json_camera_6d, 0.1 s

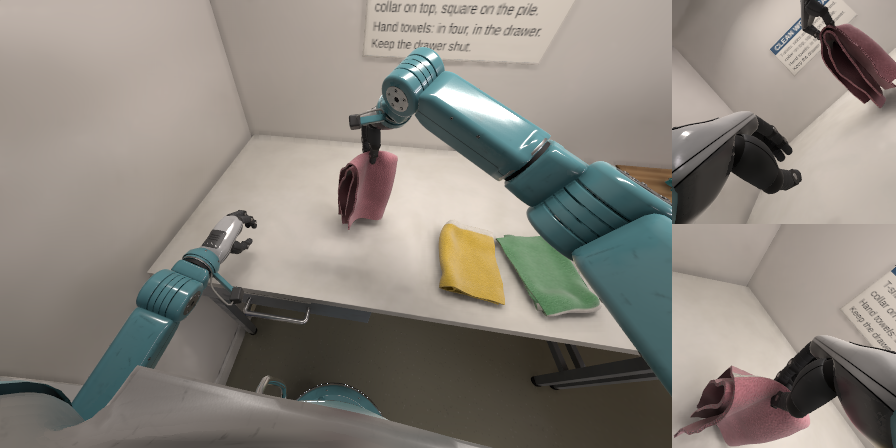R 80 -170 549, 0 60 80, -17 -79 60, 3, tips 10 29 124, 21 46 124, 3 50 127. L -216 23 561, 11 5 99, -14 99 -3, 24, tips 15 -27 124, 21 -66 125, 4 -66 125. Base. Head 10 50. Camera 1369, 0 -64 -77
{"right": {"position": [0.080, -0.170, 0.549], "rotation": [-0.985, 0.135, -0.104, -0.171, -0.785, 0.595], "gripper": 0.003, "thumb": [0.010, 0.029, 0.124], "index": [0.021, 0.046, 0.124], "middle": [0.003, 0.050, 0.127]}, "left": {"position": [-0.216, 0.023, 0.561], "rotation": [0.984, 0.132, -0.118, -0.137, 0.990, -0.030], "gripper": 0.024, "thumb": [0.015, -0.027, 0.124], "index": [0.021, -0.066, 0.125], "middle": [0.004, -0.066, 0.125]}, "base": [0.000, 0.000, 0.000], "head": [0.176, 0.873]}

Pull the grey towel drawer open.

{"right": {"position": [0.084, -0.175, 0.552], "rotation": [-0.998, 0.049, -0.032, -0.058, -0.795, 0.604], "gripper": 0.000, "thumb": [0.020, 0.069, 0.106], "index": [0.018, 0.023, 0.111], "middle": [0.006, 0.035, 0.118]}, "left": {"position": [-0.216, 0.024, 0.561], "rotation": [0.984, 0.132, -0.118, -0.137, 0.990, -0.030], "gripper": 0.024, "thumb": [0.015, -0.026, 0.124], "index": [0.021, -0.067, 0.125], "middle": [0.004, -0.066, 0.125]}, "base": [0.000, 0.000, 0.000], "head": [0.175, 0.873]}
